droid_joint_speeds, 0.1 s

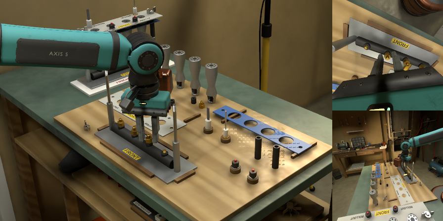R joints 7 0 104 0 76 -56, 644 -72 921, 0 0 -100, -75 66 0, 24. Camera 218 -1101 1608, 37 79 -48, 89 -44 -5

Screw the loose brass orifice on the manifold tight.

[0.00, 0.00, 0.01, -0.01, -0.01, 1.26, 0.78]
